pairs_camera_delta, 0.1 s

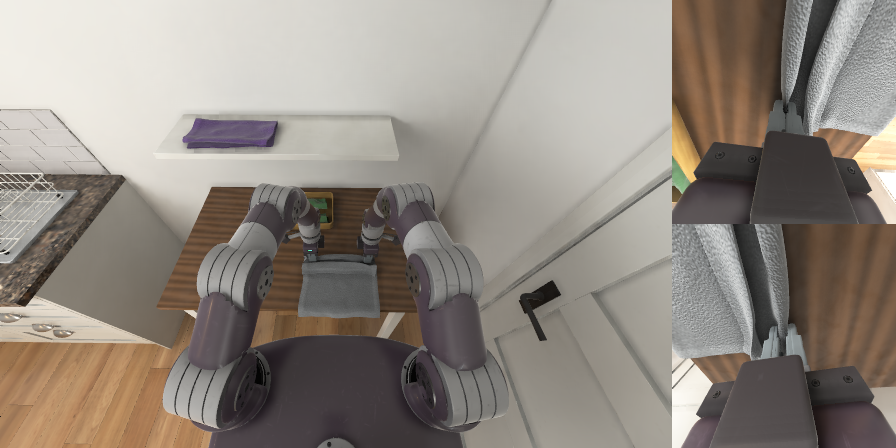R 121 128 939, 0 65 76, 0 -76 65, 12. L -87 126 939, 0 66 75, -1 75 -66, 5. Base. Head 0 52. Camera 846, 0 -61 -79

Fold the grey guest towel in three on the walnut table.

R: position x=+0 y=+1 z=-17 rotation rx=+3.4 ry=+0.0 rz=+0.0 grip=-4 | L: position x=-1 y=+2 z=-16 rotation rx=+3.4 ry=+0.4 rz=-0.3 grip=-2 | base forward=+0 left=+0 turn_left=+0.0
